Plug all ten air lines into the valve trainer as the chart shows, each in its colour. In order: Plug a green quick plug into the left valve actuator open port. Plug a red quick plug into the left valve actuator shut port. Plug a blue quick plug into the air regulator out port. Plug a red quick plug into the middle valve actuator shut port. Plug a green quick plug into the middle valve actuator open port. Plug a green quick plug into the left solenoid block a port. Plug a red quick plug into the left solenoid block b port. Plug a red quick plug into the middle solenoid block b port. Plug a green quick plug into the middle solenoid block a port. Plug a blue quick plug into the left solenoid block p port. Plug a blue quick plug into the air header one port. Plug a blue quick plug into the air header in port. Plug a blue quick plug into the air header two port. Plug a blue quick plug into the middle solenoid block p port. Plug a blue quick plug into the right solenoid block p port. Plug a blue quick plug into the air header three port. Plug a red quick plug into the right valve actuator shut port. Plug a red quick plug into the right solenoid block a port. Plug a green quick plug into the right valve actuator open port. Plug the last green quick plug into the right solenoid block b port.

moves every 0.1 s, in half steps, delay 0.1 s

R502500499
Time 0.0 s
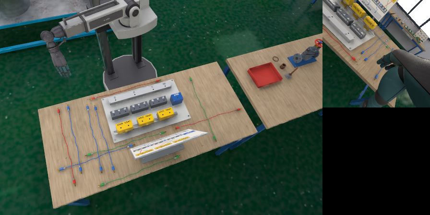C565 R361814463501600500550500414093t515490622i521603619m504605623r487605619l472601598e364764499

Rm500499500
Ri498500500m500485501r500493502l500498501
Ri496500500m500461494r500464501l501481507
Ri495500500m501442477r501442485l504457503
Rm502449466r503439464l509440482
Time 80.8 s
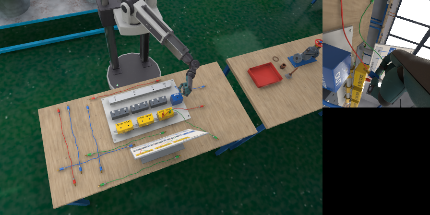C565 R556834434419537454550500413000t519536605i519558604m507533571r492529564l483531557e564804496

R486520497506496511500
R495508498503498503500
R497500499
hold
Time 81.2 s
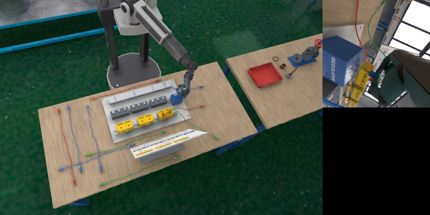C565 R554836434418534453551505414000t519536605i519558604m507533572r492529565l483531558e563807496

hold
R499506496503500501500
R499514496
R497518497505500502500
R497516497
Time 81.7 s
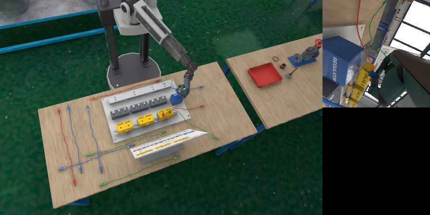C565 R554838433418534454551506414000t519536605i519558604m507533572r492529565l483531558e563808496

R499514496503500501500
R499512498
R499510498
R499508498
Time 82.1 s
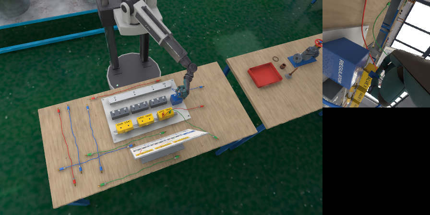C565 R554841433418534454551508414000t519536605i519558604m507533572r492529565l483531558e563810495

R500508500
R503506503
R505504502
R505504502
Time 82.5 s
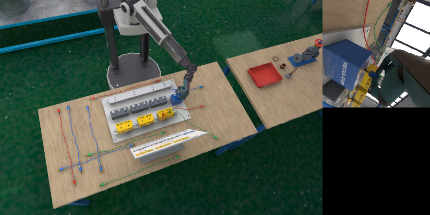C565 R555842434418534454551508414000t519536605i519558604m507533572r492529565l483531558e564811496

R503506501
R499506498
R499506496t500505496i501495498
Rt500506495i501494497
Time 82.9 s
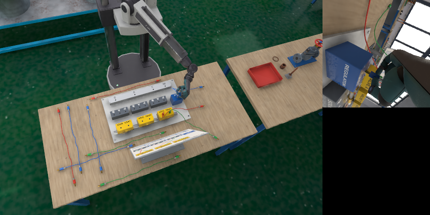C565 R555843434418534454551508414000t518536604i519559605m507533572r492529565l483531558e564812496

R499502498t500507495i501493497m500500499r500500498l501500500
Rt501508494i502492496
Rt501509494m500500498
Rt501512492i502488493m499500500
